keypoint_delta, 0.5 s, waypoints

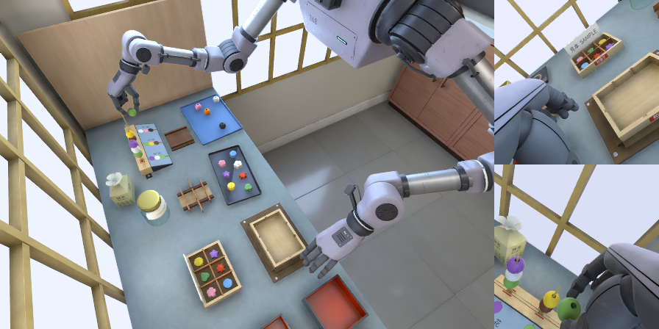R -426 667 732, 8 99 -11, -84 1 -54, 12, tips 14 27 125, 22 63 126, 5 45 63, -12 42 56, -28 39 51. L 193 747 257, 0 100 0, 88 0 47, 96, tips 15 12 123, 26 -105 124, 5 -106 125, -16 -106 122, -40 -102 103. Base. Camera 1654, -1 81 59, 100 2 0

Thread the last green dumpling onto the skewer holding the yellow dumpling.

R472499477488501493509501506t503513497i499487496m500500500r500500500l500500500 L500500500500500500500500500t500500500
